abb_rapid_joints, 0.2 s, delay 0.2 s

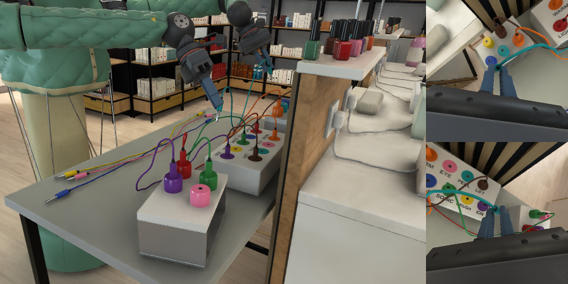R joints 91 34 -90 96 54 -71 14, 957 -93 210, 65 1 -76, 61 -60 52, 12. L joints 108 54 -107 109 64 -70 23, 863 310 241, 58 12 -80, -48 -75 -45, 12. Torso joints 616. Camera 1424 -696 425, -57 72 -39, 77 63 4
T_ROB_R: MoveAbsJ [91.1,34.3,-90.4,95.6,53.7,-71.2,14.0], vmax, fine, tool0;
T_ROB_R: g_MoveTo 12.2;
T_ROB_L: MoveAbsJ [108.0,54.1,-107.4,109.4,63.7,-70.1,22.7], vmax, fine, tool0;
T_ROB_L: g_MoveTo 11.9;
Set_torso [616.5];

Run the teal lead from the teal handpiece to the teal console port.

T_ROB_R: MoveAbsJ [85.3,27.2,-81.0,81.2,67.4,-60.8,16.4], vmax, fine, tool0;
T_ROB_R: g_MoveTo 0.3;
T_ROB_L: MoveAbsJ [103.4,55.9,-100.7,100.9,76.6,-55.5,24.3], vmax, fine, tool0;
T_ROB_L: g_MoveTo 0.0;
